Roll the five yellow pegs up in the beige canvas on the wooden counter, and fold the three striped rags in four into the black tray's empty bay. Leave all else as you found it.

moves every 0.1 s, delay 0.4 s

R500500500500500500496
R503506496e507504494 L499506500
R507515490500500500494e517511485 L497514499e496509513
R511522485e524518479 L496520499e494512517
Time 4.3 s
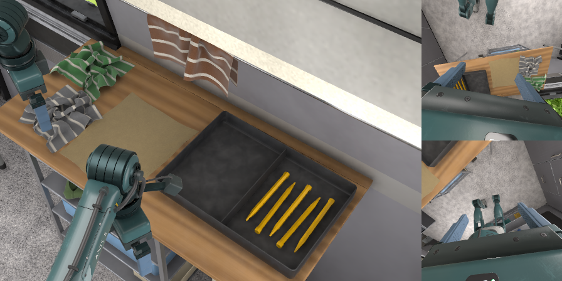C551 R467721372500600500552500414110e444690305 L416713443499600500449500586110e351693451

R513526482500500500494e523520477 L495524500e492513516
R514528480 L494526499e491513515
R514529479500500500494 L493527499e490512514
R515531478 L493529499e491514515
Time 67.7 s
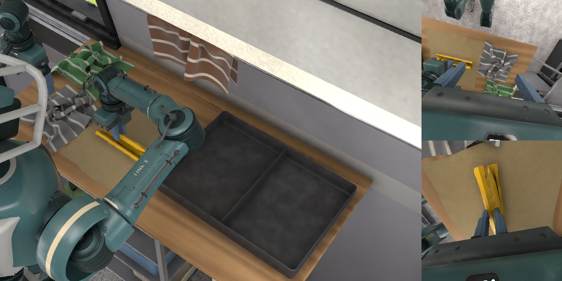C551 R439813508500600500561500580013e487741453 L389766514500600500420500560110e315720519

hold
hold
R500500500500500500510
R500500500500500500508
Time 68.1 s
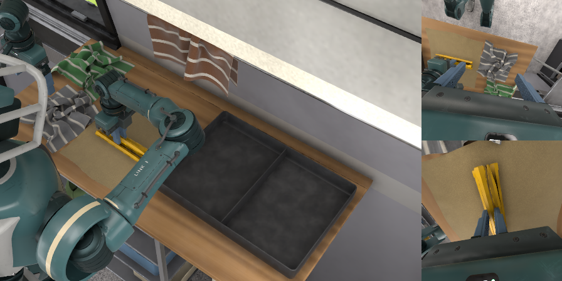C551 R439816508500600500561500580013e487743453 L389766514500600500420500560110e315720519

hold
hold
hold
hold
hold
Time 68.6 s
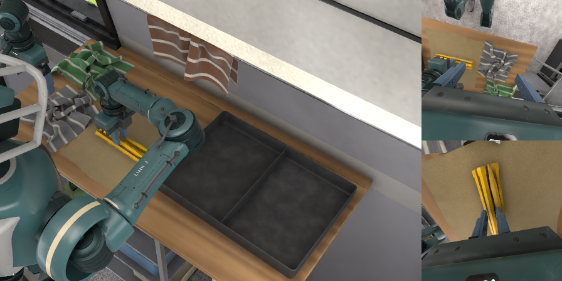C551 R439816508500600500561500580021e487743453 L389766514500600500420500560110e315720519

hold
hold
hold
hold
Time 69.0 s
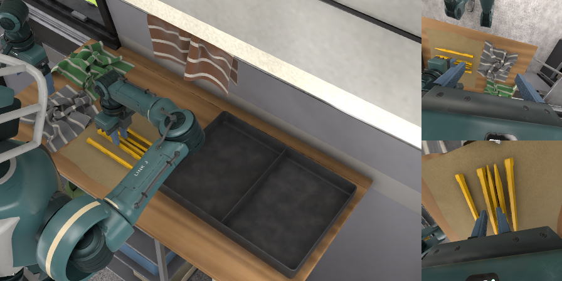C551 R439816508500600500561500580021e487743453 L389766514500600500420500560110e315720519

hold
hold
hold
hold
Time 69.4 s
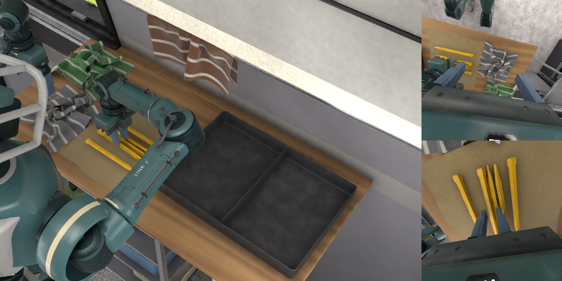C551 R439816508500600500561500580021e487743453 L389766514500600500420500560110e315720519

hold
hold
hold
hold
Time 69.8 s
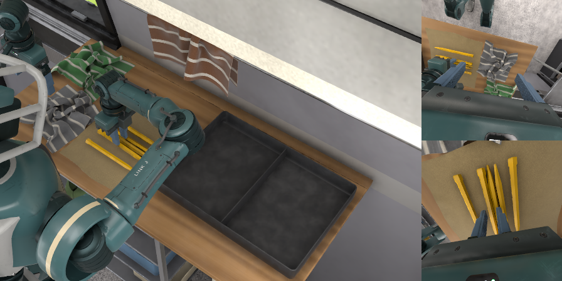C551 R439816508500600500561500580021e487743453 L389766514500600500420500560110e315720519

hold
hold
R501497498 L501505499500504500496
R501495496 L501511498500509500491
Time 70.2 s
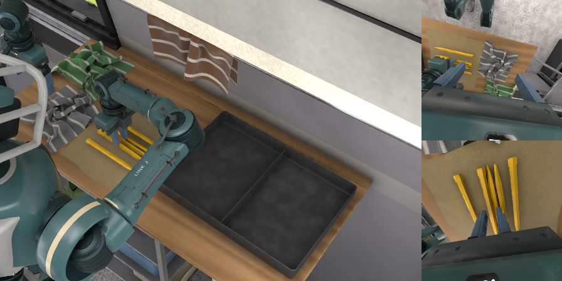C551 R439816508500600500561500580021e487743453 L389766514500600500420500560110e315720519

R502493495 L502513497500511500500
R502492495500500500503e502491496 L502514497500511500494
R502492494 L503515497500512500500
R501493493 L503515496500513500494
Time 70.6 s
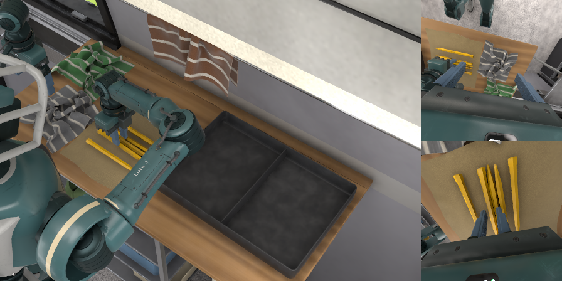C551 R439816507500600500561500580021e487743453 L390767514500600500422500562106e315720520

R501494493 L504515496500513500500
R502494492 L504515496500514500494
R502496492 L504516496500515500500
R501498491500500500503 L504515495500515499495e505501503
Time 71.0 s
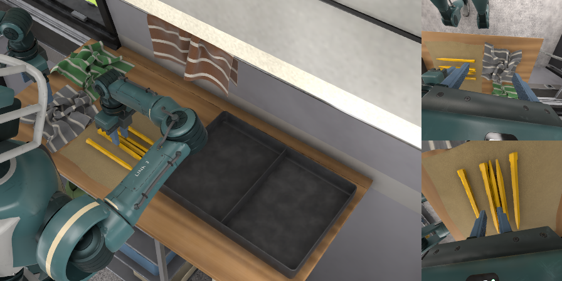C551 R440813505500600500561500580024e489740451 L390773513500600500433500575095e316722522

R501499491 L505515495500515499500
R501500490 L506514495500515500494
R501500489 L506513495500515500500
R501500488 L506512494500516500494
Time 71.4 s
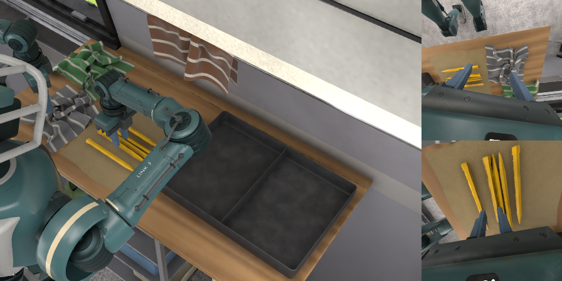C551 R441810502500600500561500580024e491738449 L392779511500600500448500586083e319724524

R500500487 L506512494500516500500
R500500487500500500504 L507512494500516500495
R500500487 L508512493500516500500
R500500487 L508512493500516500494e513498503
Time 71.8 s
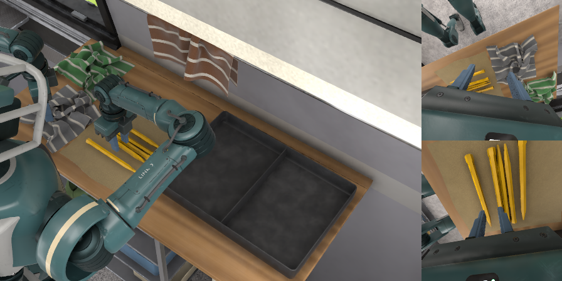C551 R441810498500600500561500580027e493737446 L394786509500600500469500595072e322725526

R500500487 L507512493500516500500
R499500486 L508513494500515500495
R499500486 L508513494500515500500
R499500487 L508514494500515499495
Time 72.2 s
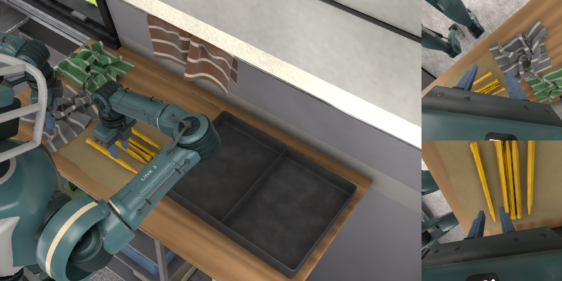C551 R441810491500600500561500580031e496736443 L398792506500600500497500600061e327726528

R498500488500500500503 L508515493500515500500
R498500488e501494496 L508516494500514500495
R498501488 L508517494500513500500
R497503488 L508518494500513500497
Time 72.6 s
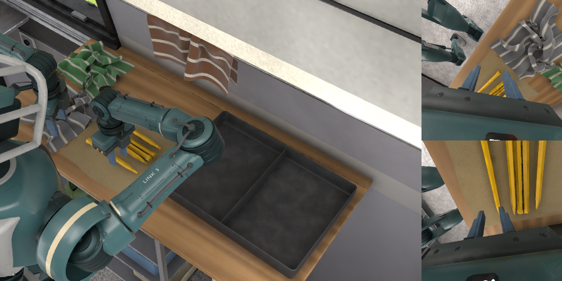C551 R441810485500600500561500580031e498736441 L401797503500600500520500598050e333726530

R497508489 L508520495500512500500
R497512489 L508522495500511499497e518506503
R497515490 L507523495500511499500
R497514491 L506521495500510500500
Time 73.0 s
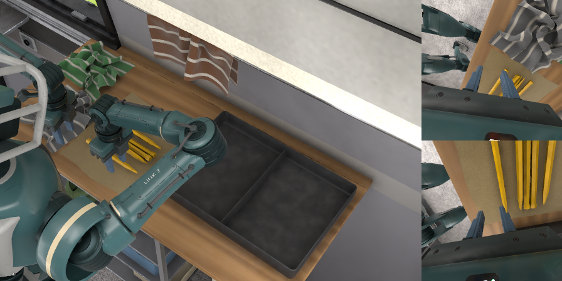C551 R440810480500600500561500580034e499734439 L404804500500600500541500591040e340728532

R498509494 L504513497
L501504499
hold
hold
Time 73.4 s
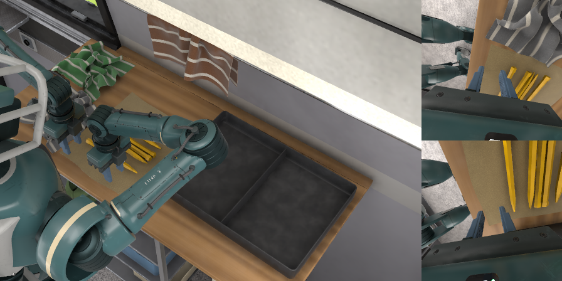C551 R439815475500600501561499580034e499736439 L408814497500600500557500582034e348731534

R501503501 L501503501
R501506502 L501506501
R501509502 L501509502500501500500
R502510502 L502510502
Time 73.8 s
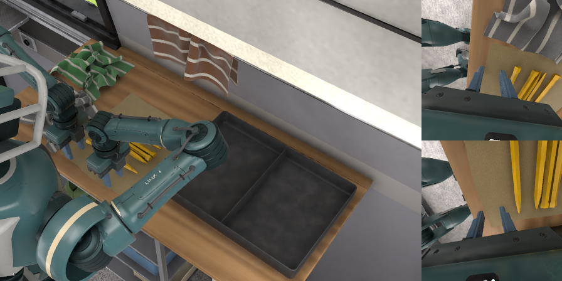C551 R438817474500600500561500580034e499737439 L409817497500600499560501580034e351733535

R502509502 L502509502
R501507502 L501506502
L500503501
hold
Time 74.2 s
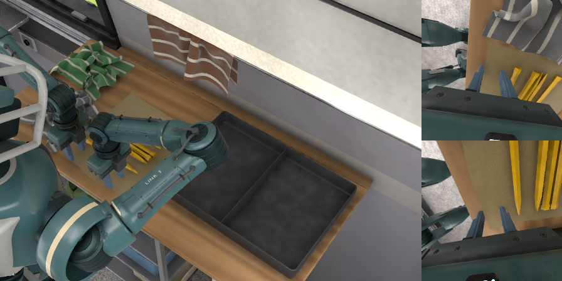C551 R439820475500600500561500580034e499738440 L409820497500600499561500579034e352734535

hold
L500501500
R500501500
R500503500 L500502500
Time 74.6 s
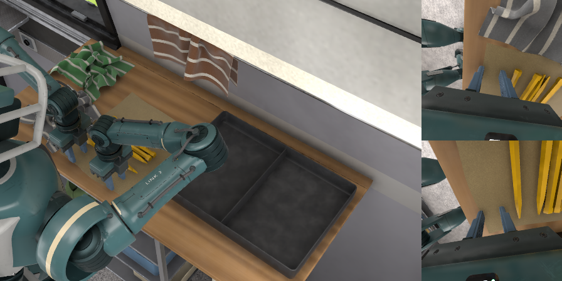C551 R439822475500600500561500580034e499740440 L410822498500600499561501579034e353736536

R500504500 L500503500
R500503500 L500503500
L500502500
L500502500
L500503500
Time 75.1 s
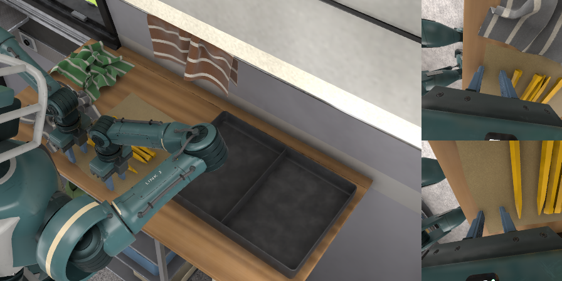C551 R439823475500600500561500580034e499740441 L410823498500600499561500579034e353736536

R500503500500500500494 L500503500500500500494
hold
hold
hold
R501503500500500500495 L500502501500500500495
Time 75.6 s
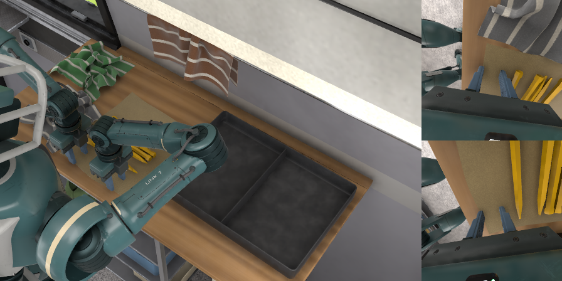C551 R439823475500600500561500580034e499740441 L410824498500600500561500579034e353737536

hold
R501502500500500500494 L501502501501500500494
hold
R501503501500500500495 L500503501500500500495
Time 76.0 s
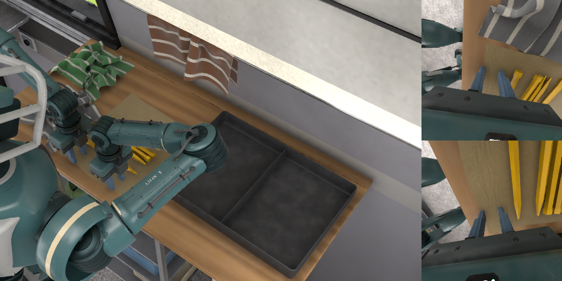C551 R439823475500600500561500580025e499741441 L409824498500600499561501579024e353737536

hold
R501503500500500500495 L500502500500500500494
hold
R501502500500500500497 L499503500500500500497
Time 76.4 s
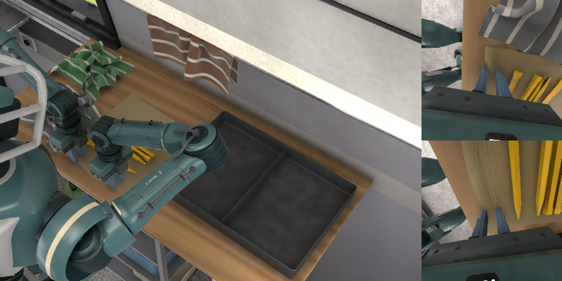C551 R439823475500600500561500580015e500741440 L410824498500600500561500579015e353737536

hold
R501503500500500499495 L499503501
hold
L499502501
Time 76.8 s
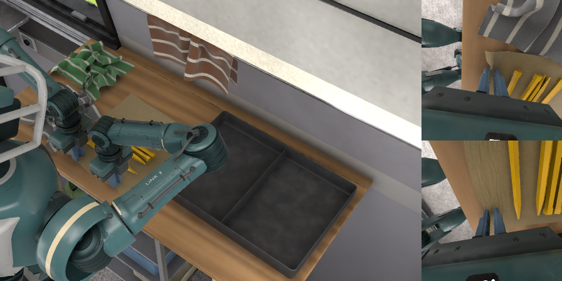C551 R439823475499600500561500580010e500741440 L410824498500600500561500579010e353737536

hold
L499503501
hold
hold
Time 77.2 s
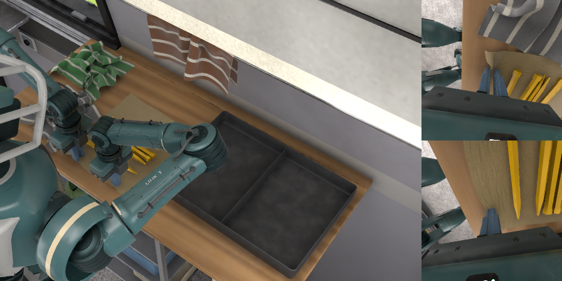C551 R439823475500600500561500580000e499741441 L410824498500600500561500579008e353737536

hold
hold
L499502501
hold
L499503501
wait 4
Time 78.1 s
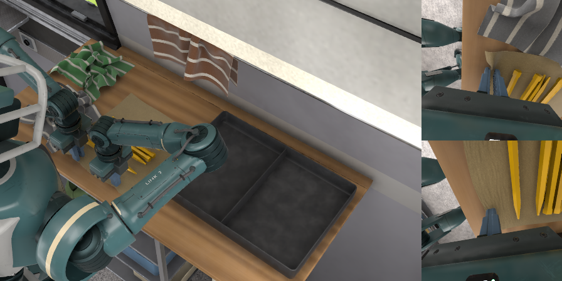C551 R439823475500600500561500580000e499741441 L410824498501600500561500579008e353737536

hold
hold
hold
L499502501
hold
L499503501
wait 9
L499502501
hold
L499503501
hold
hold
hold
hold
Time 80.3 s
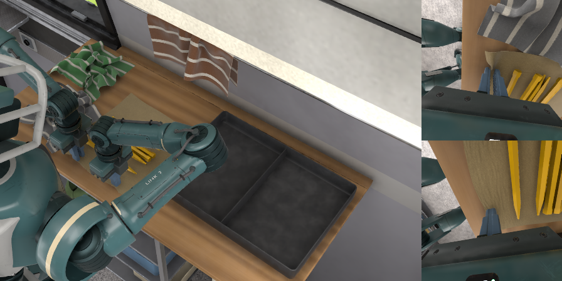C551 R439823475500600500561500580000e499741441 L410824498501600500561500579008e353737536

hold
hold
hold
hold
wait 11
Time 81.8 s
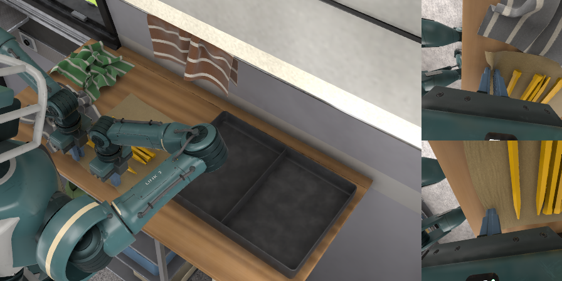C551 R439823475500600500561500580000e499741441 L410824498501600500561500579008e353737536

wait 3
R500502500 L499499501
R500501500 L499496501
R501499500 L500493501
R501497500 L500491501501499501495
R500496500500500501500 L500491500
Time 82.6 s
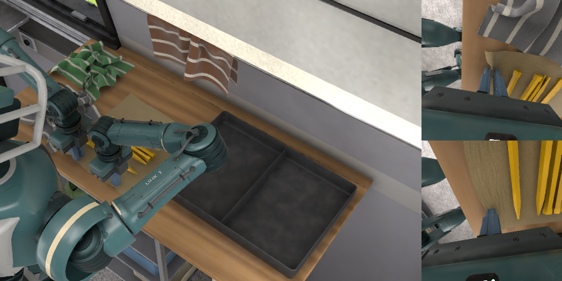C551 R439823475500600500561500580000e499741441 L410824498501600500561500579008e353737536

R500496500 L500493500
L500496500
hold
L500500500
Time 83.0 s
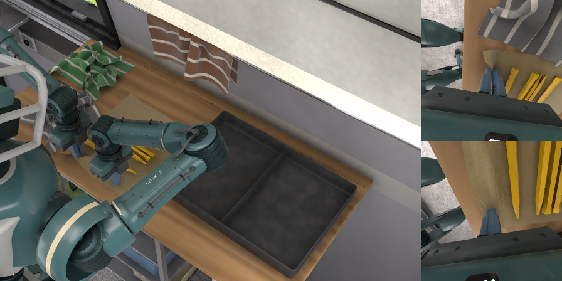C551 R439823475500600500561500580000e499740440 L410821498500600500561500579004e352736535

hold
hold
hold
R499500501500500500517
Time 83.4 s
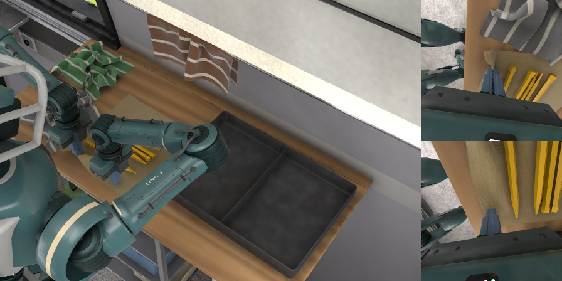C551 R439821475499600500561500580000e500740440 L410819498500600500560500580002e352735535

R499500501500500500539
R499501500
R498501500500500500540
R498500500500500500534
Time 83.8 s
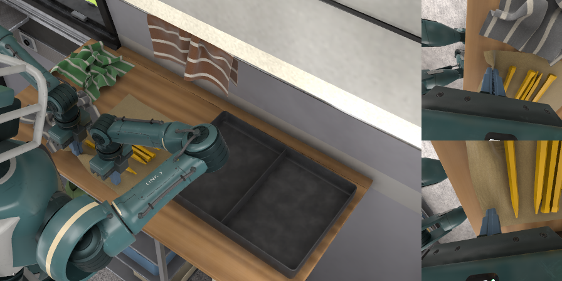C551 R439821475499600500561500580000e500740440 L410819498499600500560500580002e352735535

hold
R499500500
hold
hold
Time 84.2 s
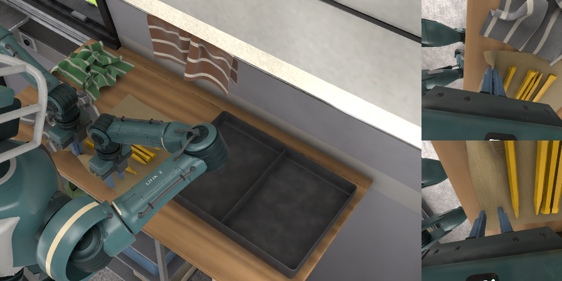C551 R439822475499600500561500580031e500740440 L410819498499600500560500580002e352735535

hold
R500501499500500499493
R500502499501500498486
R500503500502500498500
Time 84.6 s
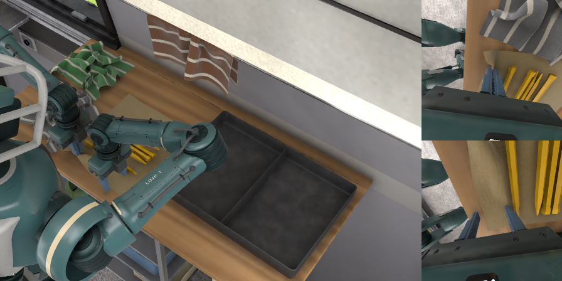C551 R438821475499600500561500580056e499740441 L410819498499600500560500580002e352735535

R500503500502500499500
hold
hold
hold
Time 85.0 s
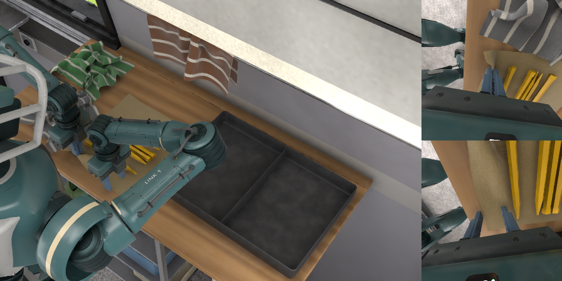C551 R438822475501600501561498580042e499740441 L410819498499600500560500580002e352735535

R500501500
R500502500
R500503500
R500503500
R500504500
hold
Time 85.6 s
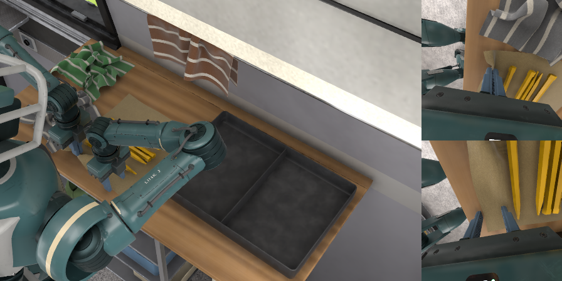C551 R438823475502600502561497580042e499740441 L410819498499600500560500580002e352735535

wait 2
R500503500501500499493
R501503501
hold
R502502503
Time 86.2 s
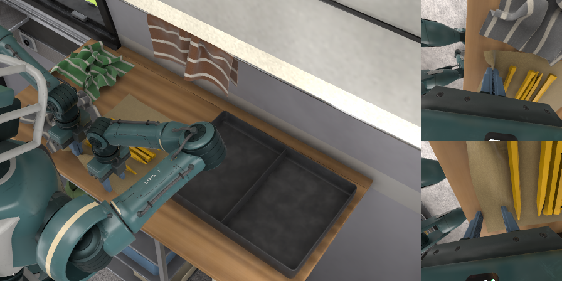C551 R438823475502600502561497580042e499740442 L410819498499600500560500580002e352735535

R502502503501500500490
R502502503501500500490
R502502502500500500492
hold
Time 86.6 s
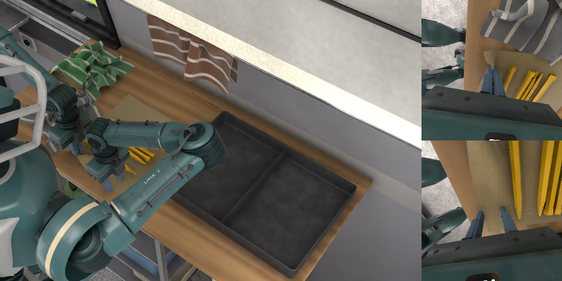C551 R438823475502600502560497580036e498740442 L410819498500600501560500580002e352735535

R501503500
R500500500
hold
hold
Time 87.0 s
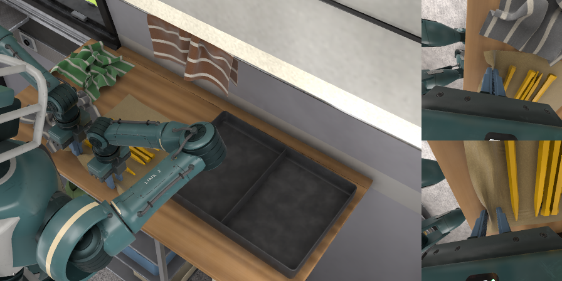C551 R438823476502600502560497580019e499740442 L410819498499600500560500580002e352735535

R500500500500500500503
hold
R500501500500500500496
hold
R500502500
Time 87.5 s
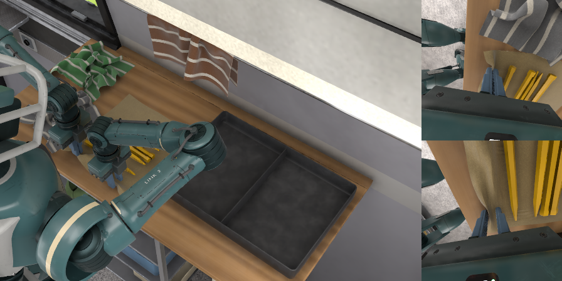C551 R438823476502600502560497580019e499740442 L410819498499600500560500580002e352735535

R500503500
hold
hold
R500502499500500500493
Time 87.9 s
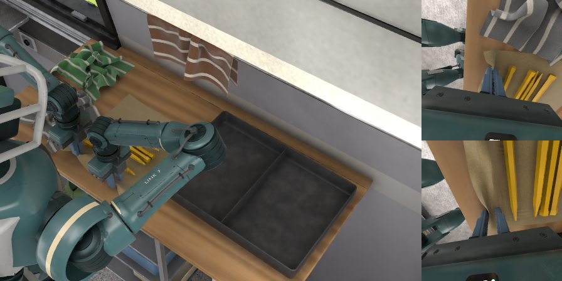C551 R438823476502600502560497580018e499740442 L410819498499600500560500580002e352735535

hold
hold
R500503500
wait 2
R500502499499500501496
hold
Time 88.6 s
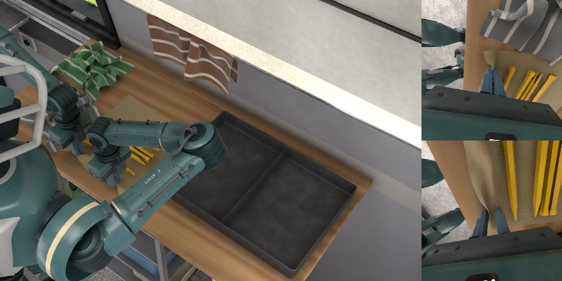C551 R438823476502600503560496580018e499740442 L410819498499600500560500580002e352735535

hold
R500503499
hold
R500502499
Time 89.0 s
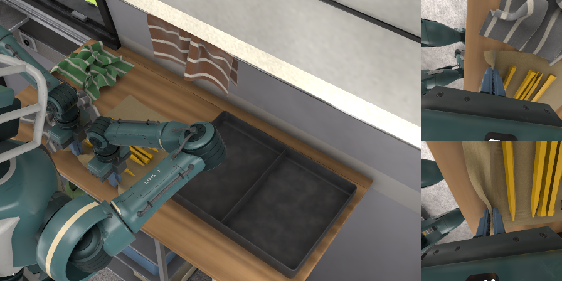C551 R439823476502600503560496580008e499740442 L410819498499600500560500580002e352735535

hold
hold
hold
R500503499
hold
hold
R500502499
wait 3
R500503500
hold
hold
R500502499
hold
R500502500500500500500
hold
R500503499
hold
hold
R500502500
hold
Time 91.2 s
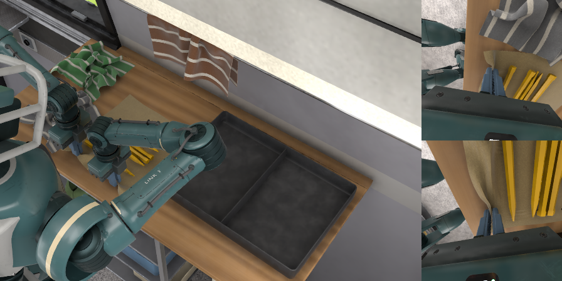C551 R438823476502600503560497580006e499741442 L410819498499600500560500580002e352735535

hold
hold
hold
R500503499
hold
hold
R500502500
hold
hold
hold
hold
hold
R500503499
hold
hold
R500502500
hold
hold
hold
hold
hold
R500503499
hold
hold
R500502500
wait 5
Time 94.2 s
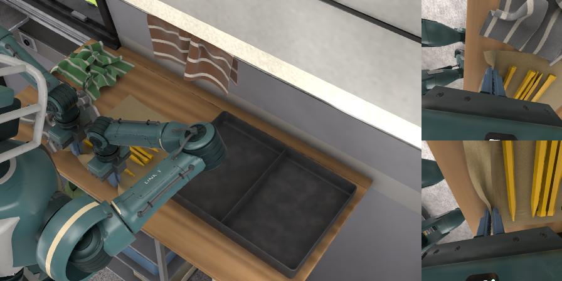C551 R438823476502600502560497580006e499741442 L410819498499600500560500580002e352735535

R500500499
R500498499
R500498500500500500495
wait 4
R500496500
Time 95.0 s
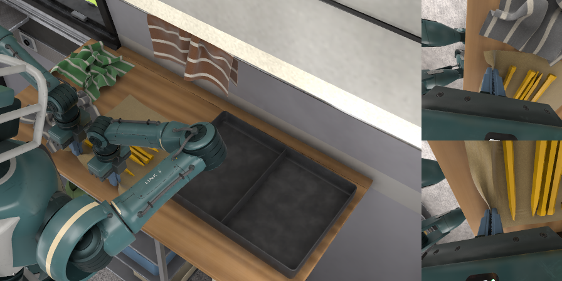C551 R438823476502600502560497580002e499740441 L410819498499600500560500580002e352735535

R501492500499500501500 L500499501
R502490501 L501498501
R502491502499500501500 L502497502
R502491503498500501500 L502497502499501500500
R503490504498500501500 L502496503
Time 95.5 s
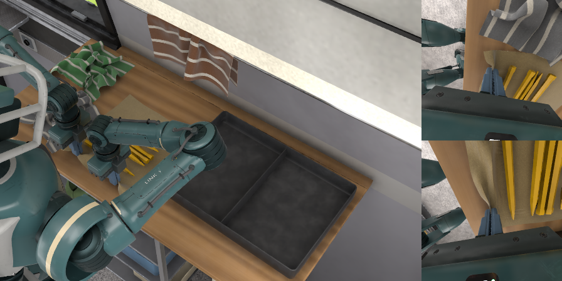C551 R438821476502600502560497580002e499740441 L410819498499600500560500580002e352735535

R504490505498500501500 L503494505499500500500
R505491506498500501500 L505492506499500501500
R506491508499500501500 L506491507498500501500
R506491509499500502500 L507490508498500501500
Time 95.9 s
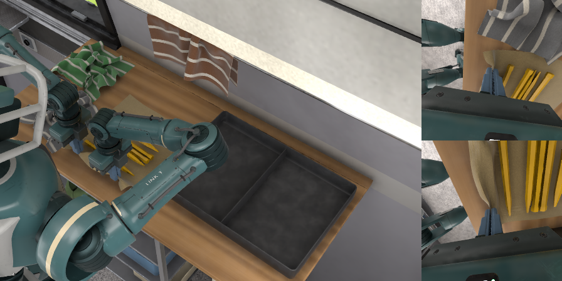C551 R439817477500600500560500580002e500739440 L410818499499600500561501579002e351734535

R507493509498500502500 L507491509498500502500
R508496509498500501500 L507494510
R508497509498500501500 L507496510498500501500
R507498510498500501500 L507497510498500501500
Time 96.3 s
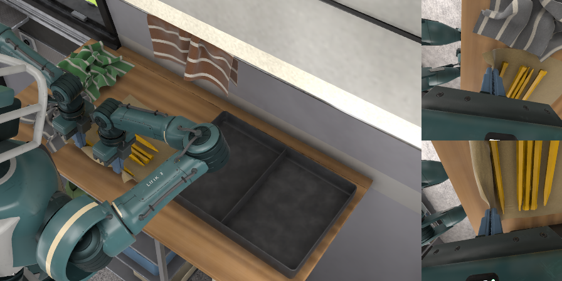C551 R442813480498600498560503580002e500738438 L413814502498600497561503579002e351734535

R508498511498500501500 L508498511498500502500
R508499511498500502500e499502502 L509499511498500502500
R509499511498500502500e499502502 L509499511498500502500
R509499511498500501500e499502502 L509499511498500501500
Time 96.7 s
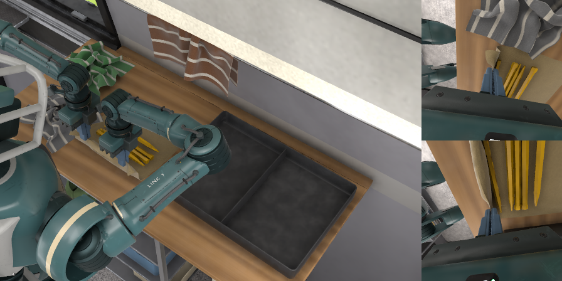C551 R445811484496600494560507579002e501739438 L416811506496600494561507579002e351734535

R509499511498500501500e498502503 L508499511498500501500
R508500511498500502500 L508500512498500502500
R508500511498500502500 L508500511
R508501510498500501500 L508500510498500501500e508499499
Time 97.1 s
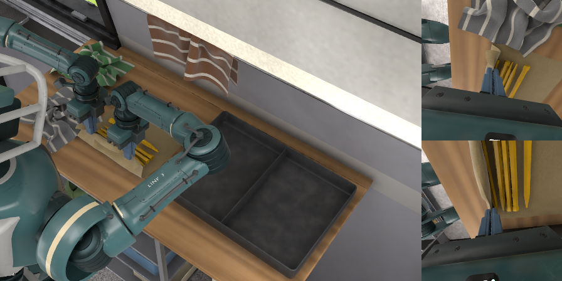C551 R448810488494599492560511579002e501740439 L419811510493599492561511579002e354735535

R508501510498500501500 L508501510498500502500
R508502510498500502500 L508501510498499502500
R507502510498500502500 L508502510498500501500
R507502509498500501500 L507502510498500501500
